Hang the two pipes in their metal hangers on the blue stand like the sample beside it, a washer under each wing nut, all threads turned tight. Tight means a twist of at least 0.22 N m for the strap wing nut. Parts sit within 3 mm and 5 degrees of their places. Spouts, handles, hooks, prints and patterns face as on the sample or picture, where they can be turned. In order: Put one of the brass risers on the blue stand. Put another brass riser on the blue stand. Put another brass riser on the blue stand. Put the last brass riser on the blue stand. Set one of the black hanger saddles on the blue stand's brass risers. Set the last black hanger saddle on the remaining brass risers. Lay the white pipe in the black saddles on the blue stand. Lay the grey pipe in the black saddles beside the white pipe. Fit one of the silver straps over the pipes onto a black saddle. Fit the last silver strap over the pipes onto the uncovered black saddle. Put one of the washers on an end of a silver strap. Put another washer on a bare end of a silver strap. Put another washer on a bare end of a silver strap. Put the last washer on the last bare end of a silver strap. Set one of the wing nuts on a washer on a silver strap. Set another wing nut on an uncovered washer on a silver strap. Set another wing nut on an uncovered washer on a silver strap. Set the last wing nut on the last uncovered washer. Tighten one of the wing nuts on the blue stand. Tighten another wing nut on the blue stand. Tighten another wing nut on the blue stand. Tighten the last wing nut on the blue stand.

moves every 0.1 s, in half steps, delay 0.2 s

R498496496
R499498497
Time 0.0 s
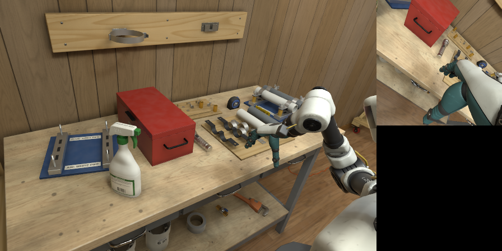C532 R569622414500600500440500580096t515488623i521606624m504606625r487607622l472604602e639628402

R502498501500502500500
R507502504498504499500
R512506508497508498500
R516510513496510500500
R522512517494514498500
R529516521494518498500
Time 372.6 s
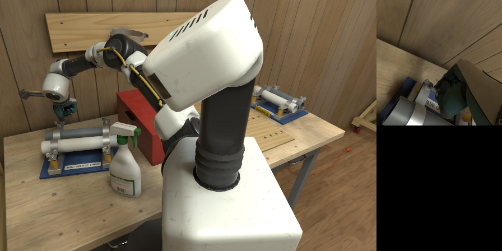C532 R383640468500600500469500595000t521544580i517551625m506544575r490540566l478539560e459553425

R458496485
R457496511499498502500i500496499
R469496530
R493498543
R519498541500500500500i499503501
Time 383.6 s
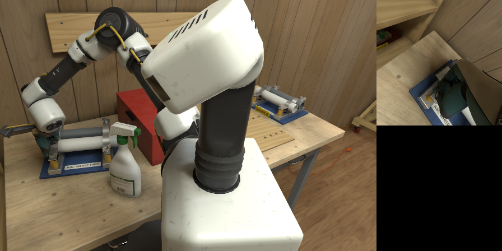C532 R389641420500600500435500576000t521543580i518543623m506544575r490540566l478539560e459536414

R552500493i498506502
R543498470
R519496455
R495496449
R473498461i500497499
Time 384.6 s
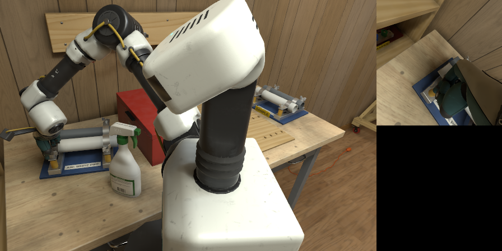C532 R390641416500600500435500576000t521544580i518544623m506544575r490540566l478539560e459534412

R532496532
R548498514i499504501
R551498488i499505501
R541496467i499502501
R516496453i500501500
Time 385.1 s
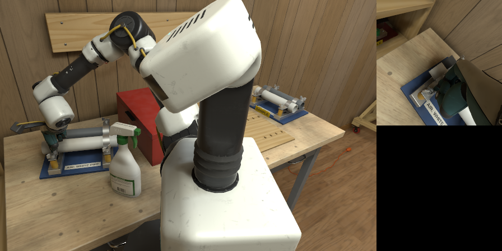C532 R394641424500600500435500576000t521544580i517549625m506544575r490540566l478539560e466539422

R491498451
R468498465
R453498484i500496499
R455498511i500497499
R467498533
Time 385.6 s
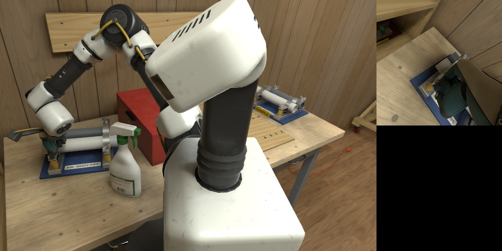C532 R395641415500600501435500576000t521544580i517550625m506544575r490540566l478539560e462534415

R491496544i500499500
R513494542i500501501
R528494527
R533496512i500501501
R533496497i499502501
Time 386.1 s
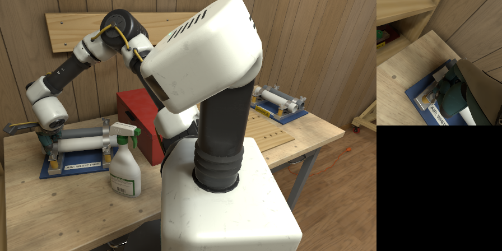C532 R390641422500600500435500576000t521544580i518545623m506544575r490540566l478539560e462537418

R528496487i499501500
R523498479
R518498476i500498499
R514498478
R511498479i501492498
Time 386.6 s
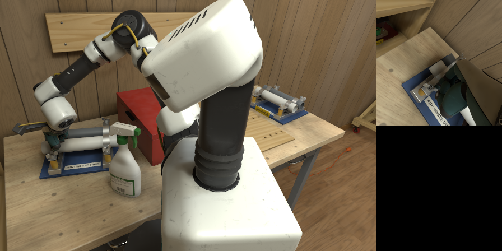C532 R395641422500600500435500576000t521544580i516556627m506544575r490540566l478539560e467538422

Ri501489497
R506500487i502486496
Ri502484496
Ri503483495
Ri503482495
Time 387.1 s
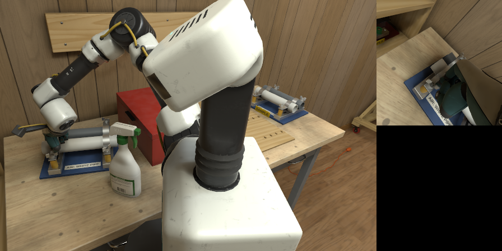C532 R396640420500600501435499576000t521544580i515561628m506544575r490540566l478539560e466536420

Ri503481494
Ri503480494
Ri504479493
Ri504479493
R503500495i504479492
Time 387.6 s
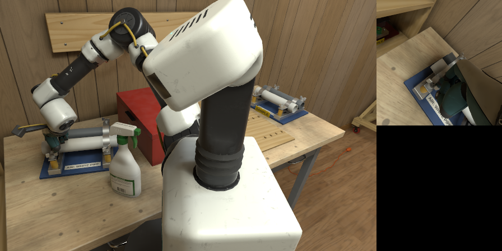C532 R396640420500600501435499576000t521544580i515558627m506544575r490540566l478539560e466536420

R497500508
R493494515i500482493
R491486513i499481492
R495468511i500488495
R503452507500502500500i502489495
